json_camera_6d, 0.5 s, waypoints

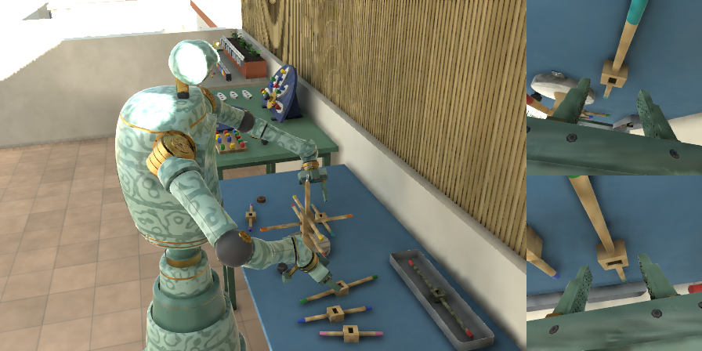R 213 335 1601, 59 57 56, -41 -38 83, 60. L 218 96 2047, 17 96 -23, 97 -12 20, 60. Base. Camera 1058, -3 -90 -44
{"right": {"position": [0.213, 0.335, 1.601], "rotation": [-0.689, 0.725, -0.010, -0.415, -0.383, 0.826], "gripper": 0.060}, "left": {"position": [0.218, 0.096, 2.047], "rotation": [-0.164, 0.253, 0.954, 0.972, -0.122, 0.199], "gripper": 0.060}, "base": [0.000, 0.000, 0.000]}

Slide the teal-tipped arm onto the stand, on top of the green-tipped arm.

{"right": {"position": [0.238, 0.357, 1.623], "rotation": [-0.687, 0.727, -0.015, -0.422, -0.382, 0.822], "gripper": 0.060}, "left": {"position": [0.217, 0.097, 2.047], "rotation": [-0.164, 0.253, 0.954, 0.972, -0.122, 0.199], "gripper": 0.060}, "base": [0.000, 0.000, 0.000]}
